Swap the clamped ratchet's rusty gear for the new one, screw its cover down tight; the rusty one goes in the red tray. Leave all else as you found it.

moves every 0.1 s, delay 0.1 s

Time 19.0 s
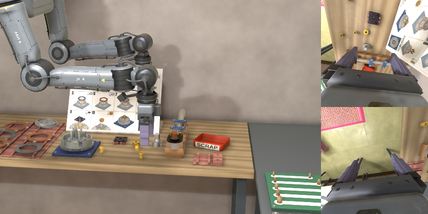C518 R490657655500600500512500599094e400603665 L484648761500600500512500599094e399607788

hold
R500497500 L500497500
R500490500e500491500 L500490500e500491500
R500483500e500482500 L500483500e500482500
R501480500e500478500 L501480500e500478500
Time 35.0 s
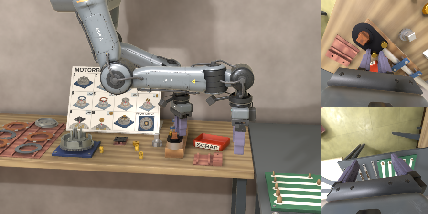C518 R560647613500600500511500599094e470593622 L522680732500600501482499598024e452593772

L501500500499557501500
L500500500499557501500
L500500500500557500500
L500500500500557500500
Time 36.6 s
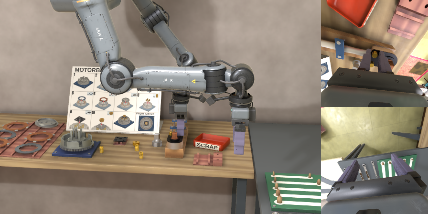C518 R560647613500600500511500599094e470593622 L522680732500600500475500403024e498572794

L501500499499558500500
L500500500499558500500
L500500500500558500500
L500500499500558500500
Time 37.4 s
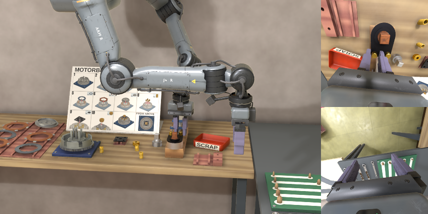C518 R560647613500600500511500599094e470593622 L522680732500600500407500536024e511563791

L500500500500533500500e512491494
L500500500
hold
hold
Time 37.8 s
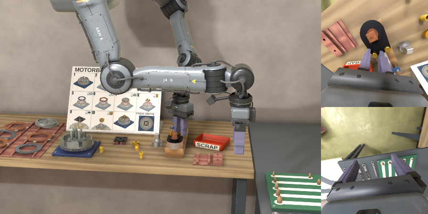C518 R560647613500600500511500599094e470593622 L522680732500600500429500570024e516559788

L500500500500500500500
L500500500
L500500500500500500476
hold
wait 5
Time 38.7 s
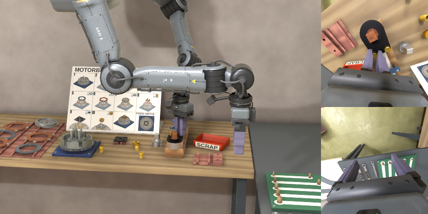C518 R560647613500600500511500599094e470593622 L522680732500600500428500570014e516559788

hold
L500500500500488500500e503498498
L500500500500466500500
L500500500500452500500
L500500500500448500500
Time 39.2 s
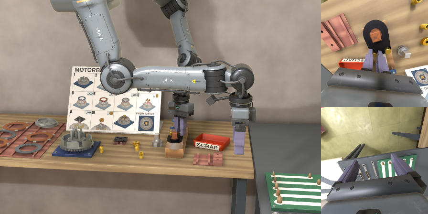C518 R560647613500600500511500599094e470593622 L522680732500600500414500550014e516560789

L500500500500448500500
L500500500500448500500
L500500500500448500500
L500500500500448500500
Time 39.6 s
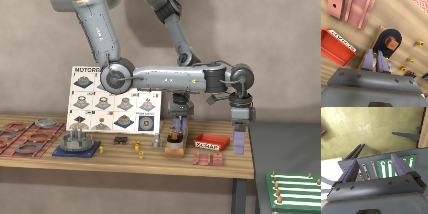C518 R560647613500600500511500599094e470593622 L522680732500600500407500463014e507566792

L500500500500447500500
L500500500500447500500
L500500500500448500500
L500500500500448500500
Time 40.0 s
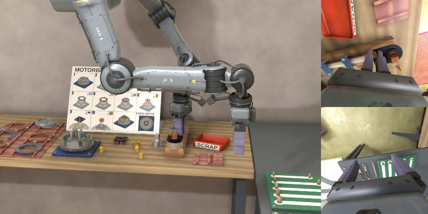C518 R560647613500600500511500599094e470593622 L522680732500600500454500411014e502569793

L500500500500448500500
L500500500500448500500
L500500500500448500500
L500500500500447500500
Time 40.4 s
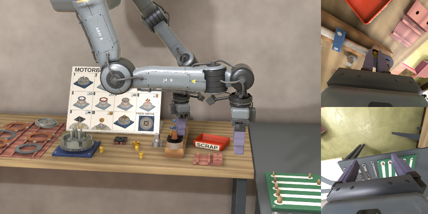C518 R560647613500600500511500599094e470593622 L522680732500600500532500405014e495574794

L500500500500447500500
L500500500500448500500
L500500500500448500500
L500500500500448500500
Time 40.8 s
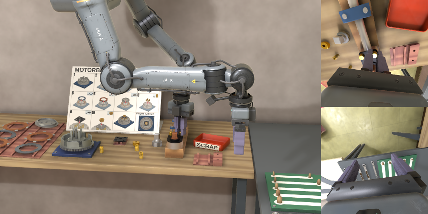C518 R560647613500600500511500599094e470593622 L522680732500600500595500468014e484580792

L500500500500448500500
L500500500500448500500
L500500500500448500500
L500500500500447500500
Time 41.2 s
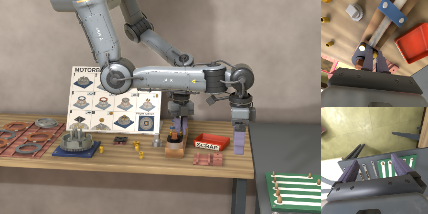C518 R560647613500600500511500599094e470593622 L522680732500600500589500546014e474585788

L500500500500447500500
L500500500500448500500
L500500500500448500500
L500500500500448500500
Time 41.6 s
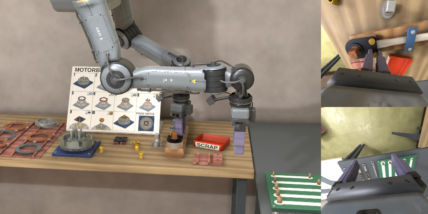C518 R560647613500600500511500599094e470593622 L522679732500600500537500593014e465589783

L500500500500448500500
L500500500500448500500
L500500500500448500500
L500500500500448500500
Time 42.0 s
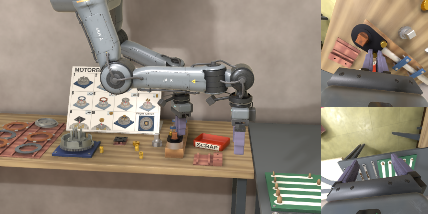C518 R560647613500600500511500599094e470593622 L522679732500600500457500591014e452593772

L500500500500448500500
L500500500500449500500
L500500500500449500500e487501480
L500500500500448500500
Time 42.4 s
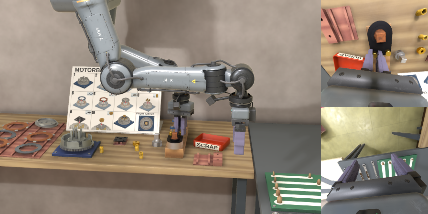C518 R560647612500600500511500599094e470593622 L522679732500600500405500532014e443595762

L500500500500448500500
L500500500500448500500e493500482
L500500500500448500500
L500500500500448500500
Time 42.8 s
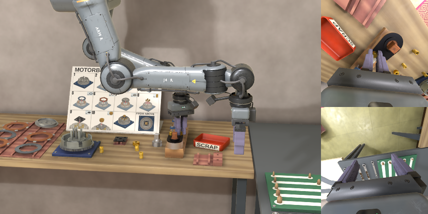C518 R560647612500600500511500599094e470593622 L522679732500600500417500444014e439595751

L500500500500448500500
L500500500500449500500e501500465
L500500500500461500500
L500500500500482500500
